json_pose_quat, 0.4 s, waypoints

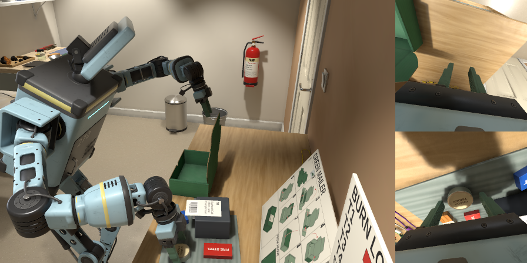R 579 -386 875, 26 3 -97, -8 100 1, 83. L 550 308 1018, 35 -2 -94, 2 100 -1, 36. Base. Camera 763 -1042 1605, -17 88 -45, 98 19 0
{"right": {"position": [0.579, -0.386, 0.875], "rotation": [0.131, -0.039, 0.991, 0.008], "gripper": 0.083}, "left": {"position": [0.550, 0.308, 1.018], "rotation": [0.178, 0.011, 0.984, -0.009], "gripper": 0.036}, "base": [0.000, 0.000, 0.000]}

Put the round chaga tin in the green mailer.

{"right": {"position": [0.579, -0.386, 0.861], "rotation": [0.133, -0.039, 0.990, 0.008]}}
